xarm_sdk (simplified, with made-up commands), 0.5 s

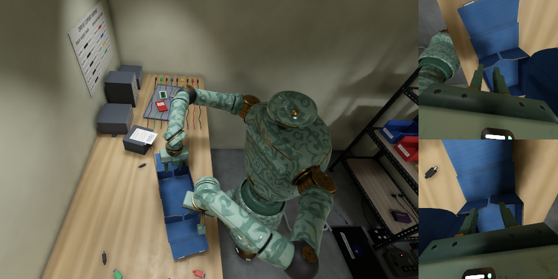R 547 -112 927, 5 -1 -100, -99 10 -5, 48. L 533 129 968, 2 -20 -98, 81 -58 14, 22. Base. Camera 696 425 1714, -34 -60 -73, -91 40 10
right.set_servo_cartesian([547.2, -112.0, 926.7, -177.1, 0.0, -95.8])
right.set_gripper_position(370)
left.set_servo_cartesian([533.3, 128.6, 968.4, 172.1, 8.3, 53.3])
left.set_gripper_position(168)
base.move(0.0, 0.0, 0.0)

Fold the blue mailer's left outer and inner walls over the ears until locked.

right.set_servo_cartesian([547.2, -112.0, 913.7, -177.6, -0.1, -95.9])
right.set_gripper_position(383)
left.set_servo_cartesian([589.9, 246.0, 935.6, 151.1, 2.4, 5.3])
left.set_gripper_position(15)
base.move(0.0, -0.1, 0.0)
